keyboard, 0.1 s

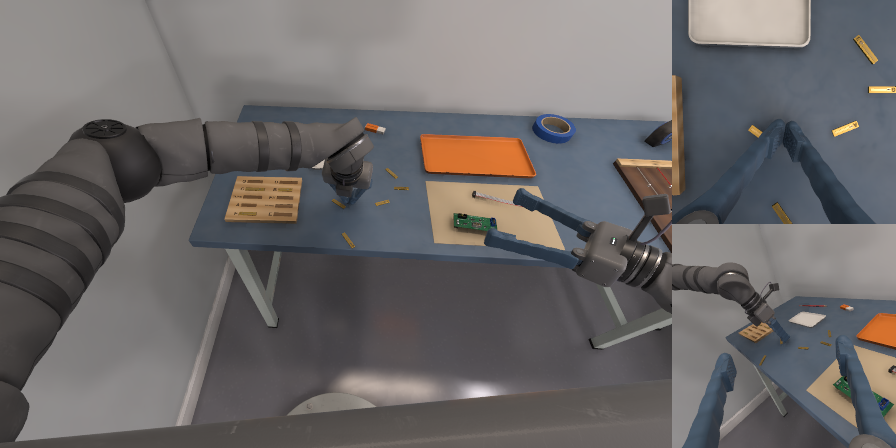R 300 430 326, -75 18 63, 66 14 74, 124. L 34 592 512, 7 94 34, 98 0 -21, 0. Camera 617, 0 81 59, 100 0 0

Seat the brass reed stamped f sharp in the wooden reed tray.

L> a2 f2 s2
